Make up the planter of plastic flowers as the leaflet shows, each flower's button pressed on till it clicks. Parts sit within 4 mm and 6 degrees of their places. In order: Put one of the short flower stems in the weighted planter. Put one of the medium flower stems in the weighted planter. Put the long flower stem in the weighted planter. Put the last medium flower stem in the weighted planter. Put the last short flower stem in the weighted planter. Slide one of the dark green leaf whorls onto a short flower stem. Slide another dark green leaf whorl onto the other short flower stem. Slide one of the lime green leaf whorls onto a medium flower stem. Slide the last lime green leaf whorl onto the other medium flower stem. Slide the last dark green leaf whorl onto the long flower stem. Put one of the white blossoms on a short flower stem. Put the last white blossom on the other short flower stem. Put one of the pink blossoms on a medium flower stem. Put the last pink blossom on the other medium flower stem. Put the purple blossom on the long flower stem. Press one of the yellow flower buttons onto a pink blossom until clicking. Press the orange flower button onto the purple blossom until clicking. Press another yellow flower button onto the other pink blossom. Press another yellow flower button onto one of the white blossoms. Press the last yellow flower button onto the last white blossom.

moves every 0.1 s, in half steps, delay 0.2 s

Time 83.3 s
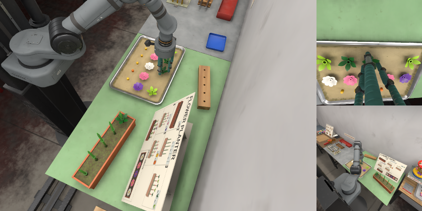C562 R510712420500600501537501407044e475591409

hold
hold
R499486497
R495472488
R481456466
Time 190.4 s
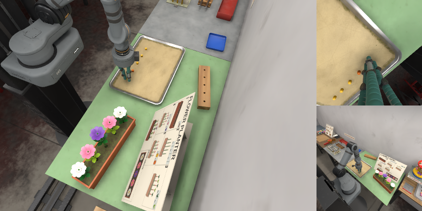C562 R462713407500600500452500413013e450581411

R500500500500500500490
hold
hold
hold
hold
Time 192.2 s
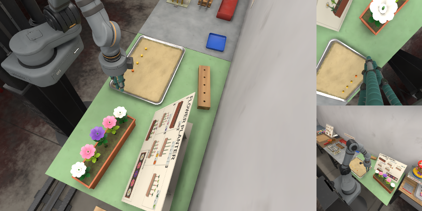C562 R459681368501600500445501416013e430562394

R493444400500506500500
R493448400500506500500
R493450400500506500500
R494456402500506500500
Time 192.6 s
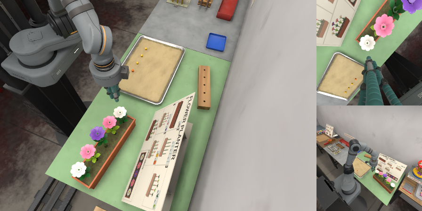C562 R457668347500600501441501419013e429561385

R495466405500506500500
R495486421
R497504440498502499500
R497516467497502501500
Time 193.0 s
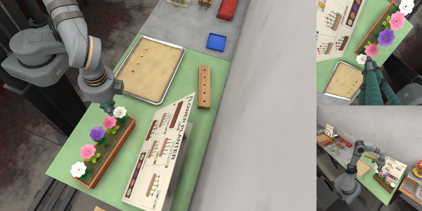C562 R456660329500600501438501421013e430562375

R499518488
R500512496
R501506498
hold
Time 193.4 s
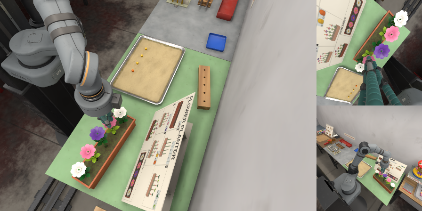C562 R456662320500600500437500422013e431564368

hold
hold
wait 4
R497504510
R495510518
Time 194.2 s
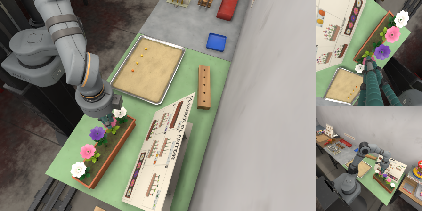C562 R456663320500600500437500422013e432565368

R497512519
R498514513
R499516506
R499518502
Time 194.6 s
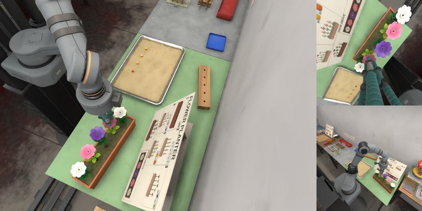C562 R455665323500600500437500422013e431564370

R500516500
R500512500
hold
hold
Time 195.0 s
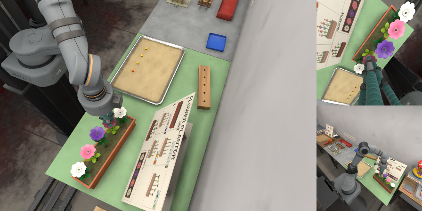C562 R455668324500600500437500422013e432565369

R501500498
R500494500
R500492500
R500492500
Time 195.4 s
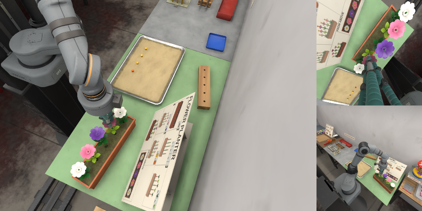C562 R455668324500600500437500422013e432565370

hold
hold
hold
hold
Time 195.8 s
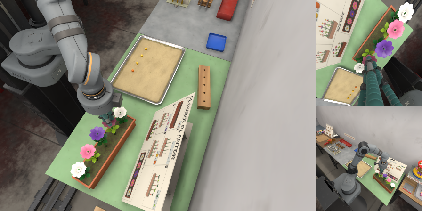C562 R455667324500600500437500422013e431564370

hold
R500504500
R500506500
R500506500
R500504500
Re500506504
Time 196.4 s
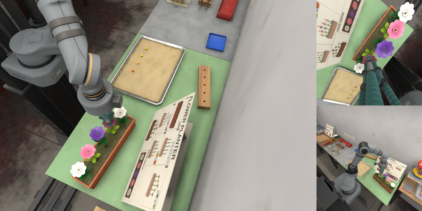C562 R455667324500600500437500422013e432565370

hold
hold
hold
hold
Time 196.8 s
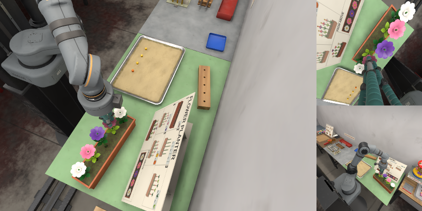C562 R455668324500600500437500422013e432566370

hold
R500500500500500500510
R500500500500500500506
hold
hold
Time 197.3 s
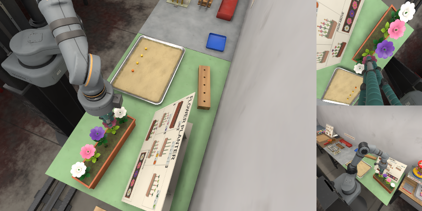C562 R455668324500600500437500422016e432565370

hold
hold
R500486500
R500472504
R503462517500496500500
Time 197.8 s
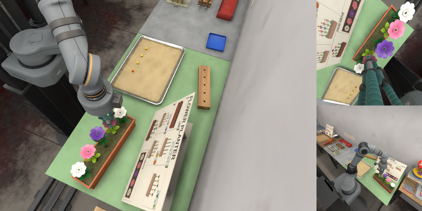C562 R455667324500600500437500422019e432565370

R504464536500492500500
R508488560500486500500
R511518580500480500507
R514536592502478501500
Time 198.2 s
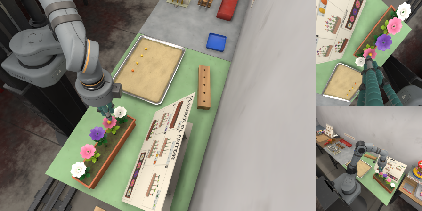C562 R456660331500600500442500419019e429562378

R513542598502476501500
R512546600500476500500
R512548600500476500500
R514548599500476500500
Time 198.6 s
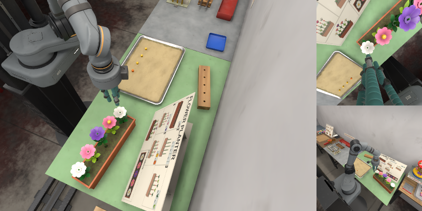C562 R458668349500600500455500411026e429561387

R514548599500476500500
R513548598503476499500
R513548598503476499500
R513548598500476500500
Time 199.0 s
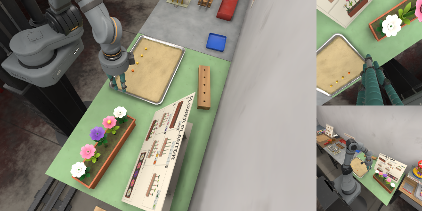C562 R462680374500600500475500403026e431562398

R514548599500474500500e524520546
R513548601501474498500e525526548
R513548598501476498500e526526549
R511548598503478499500
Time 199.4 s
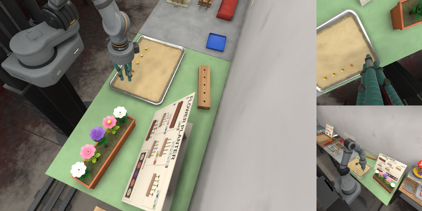C562 R464690393499600500491500400026e435565405

R513548594503478499500
R513546581501480498500
R509542561501484498500
R506532537501490498500
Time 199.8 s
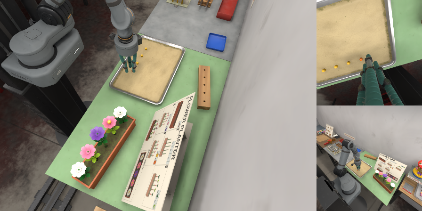C562 R467702415499600500510500401026e444574419

R505522516
R502512505
hold
hold
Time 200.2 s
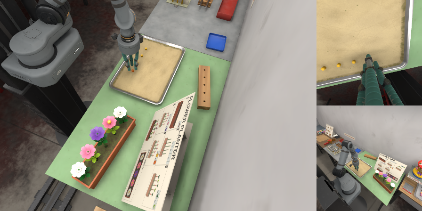C562 R468707421500600500514500401026e447578423

hold
hold
hold
hold
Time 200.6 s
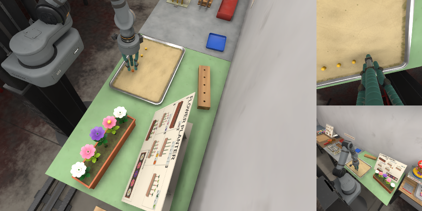C562 R468707421500600500514500401026e447578423

R500514500
R500526500
R500526500
R500520500
R500512500
